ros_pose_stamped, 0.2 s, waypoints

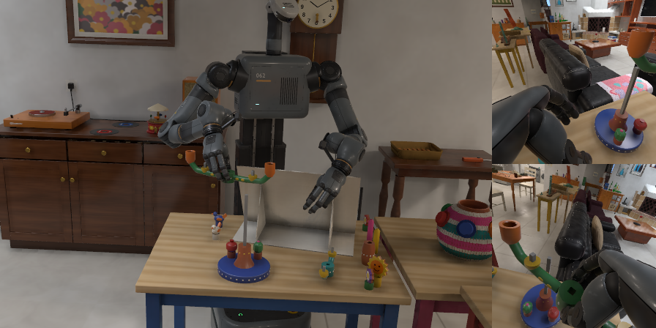R 538 -259 279, 17 35 -92, 91 -42 0, 31, tips 17 24 123, 26 74 125, 6 70 124, -14 43 56. L 633 -10 207, -19 -53 -83, -95 33 1, 55, tips 17 -11 124, 27 -82 125, 6 -83 124, -13 -40 67. Base. Camera 2054 -511 754, -94 19 -28, 19 98 3
right_pose: {position: {x: 0.5383, y: -0.2592, z: 0.2790}, orientation: {x: -0.825, y: -0.530, z: -0.167, w: 0.105}}
right_gripper: {position: 0.0310}
right_thumb: {thumb_x: 0.0170, thumb_y: 0.0244, thumb_z: 0.1232}
right_index: {index_x: 0.0260, index_y: 0.0735, index_z: 0.1247}
right_middle: {middle_x: 0.0056, middle_y: 0.0702, middle_z: 0.1239}
right_ring: {ring_x: -0.0136, ring_y: 0.0433, ring_z: 0.0561}
left_pose: {position: {x: 0.6329, y: -0.0100, z: 0.2065}, orientation: {x: 0.556, y: -0.777, z: 0.168, w: 0.243}}
left_gripper: {position: 0.0546}
left_thumb: {thumb_x: 0.0169, thumb_y: -0.0113, thumb_z: 0.1240}
left_index: {index_x: 0.0268, index_y: -0.0823, index_z: 0.1250}
left_middle: {middle_x: 0.0056, middle_y: -0.0825, middle_z: 0.1244}
left_ring: {ring_x: -0.0131, ring_y: -0.0403, ring_z: 0.0671}
base: {forward: 0.0000, left: 0.0000, turn_left: 0.000}

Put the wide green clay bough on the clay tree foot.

right_pose: {position: {x: 0.5916, y: -0.2418, z: 0.3015}, orientation: {x: -0.766, y: -0.611, z: -0.160, w: 0.121}}
right_gripper: {position: 0.0163}
right_thumb: {thumb_x: 0.0208, thumb_y: 0.0534, thumb_z: 0.1132}
right_index: {index_x: 0.0239, index_y: 0.0553, index_z: 0.1198}
right_middle: {middle_x: 0.0056, middle_y: 0.0582, middle_z: 0.1199}
right_ring: {ring_x: -0.0134, ring_y: 0.0428, ring_z: 0.0562}
left_pose: {position: {x: 0.6327, y: -0.0097, z: 0.2062}, orientation: {x: 0.555, y: -0.777, z: 0.168, w: 0.243}}
left_gripper: {position: 0.0545}
left_thumb: {thumb_x: 0.0170, thumb_y: -0.0111, thumb_z: 0.1241}
left_index: {index_x: 0.0269, index_y: -0.0821, index_z: 0.1250}
left_middle: {middle_x: 0.0056, middle_y: -0.0827, middle_z: 0.1245}
left_ring: {ring_x: -0.0131, ring_y: -0.0403, ring_z: 0.0672}
